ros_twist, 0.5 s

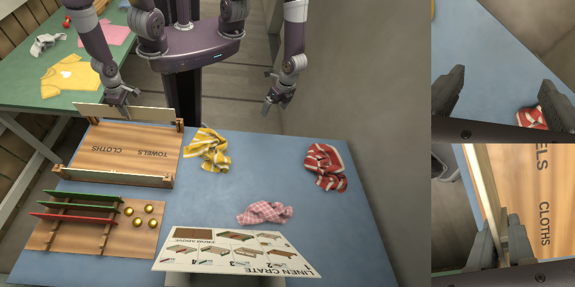R 174 -378 986, 0 0 -100, 86 -52 0, 18. L 454 196 1022, 0 0 -100, 0 100 0, 94. Base. Camera 853 -344 1644, -47 30 -83, 46 88 6

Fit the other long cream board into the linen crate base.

right_twist: {linear: {x: -0.073, y: 0.039, z: -0.040}, angular: {x: 0.01, y: 0.00, z: -0.01}}
right_gripper: {position: 0.000}
left_twist: {linear: {x: 0.000, y: 0.001, z: 0.000}, angular: {x: 0.00, y: 0.00, z: 0.00}}
left_gripper: {position: 0.094}
cmd_vel: {linear: {x: 0.000, y: 0.000}, angular: {z: 0.000}}
